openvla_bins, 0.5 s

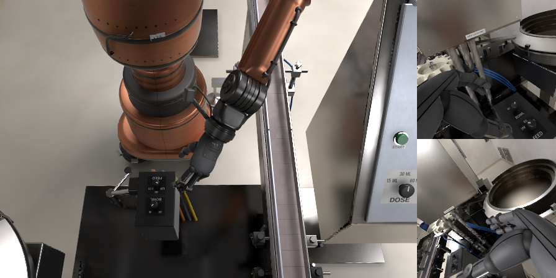R -478 -199 718, 90 44 5, -43 89 -14, 81, tips 13 -10 103, 18 89 104, 3 90 105, -11 90 102. L -61 66 778, -58 37 73, 8 -86 50, 60, tips 12 -3 105, 20 -76 105, 6 -76 105, -9 -34 55. Camera 1842, 0 -45 -89

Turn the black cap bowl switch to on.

128 128 128 128 128 128 255 128 128 128 128 128 128 128 128 128 128 128 128 138 119 124 128 126 127 192 128 128 128 128 128 128 128 128 128 128 128 128
